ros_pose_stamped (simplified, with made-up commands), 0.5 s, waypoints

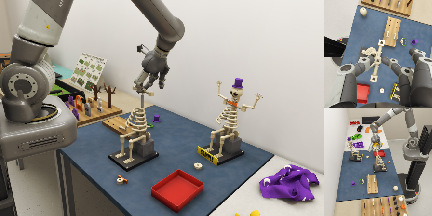R 498 105 336, -13 46 -88, 93 35 5, 19, tips 0 -22 176, 30 94 177, 0 20 178, -30 102 174. Base. Camera -13 -755 636, 54 76 -37, 82 -56 5
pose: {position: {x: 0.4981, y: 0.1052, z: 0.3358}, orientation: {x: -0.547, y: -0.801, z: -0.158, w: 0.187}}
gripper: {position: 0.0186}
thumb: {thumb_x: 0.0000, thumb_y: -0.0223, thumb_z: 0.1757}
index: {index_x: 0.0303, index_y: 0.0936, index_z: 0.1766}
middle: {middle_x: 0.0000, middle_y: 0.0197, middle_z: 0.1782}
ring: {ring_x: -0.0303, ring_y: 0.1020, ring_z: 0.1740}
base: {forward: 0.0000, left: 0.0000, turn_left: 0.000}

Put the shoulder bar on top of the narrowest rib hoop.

pose: {position: {x: 0.4987, y: 0.1052, z: 0.3254}, orientation: {x: -0.548, y: -0.799, z: -0.154, w: 0.195}}
gripper: {position: 0.0031}
thumb: {thumb_x: 0.0000, thumb_y: -0.0160, thumb_z: 0.1736}
index: {index_x: 0.0303, index_y: 0.0938, index_z: 0.1765}
middle: {middle_x: 0.0000, middle_y: 0.0098, middle_z: 0.1746}
ring: {ring_x: -0.0303, ring_y: 0.1070, ring_z: 0.1706}
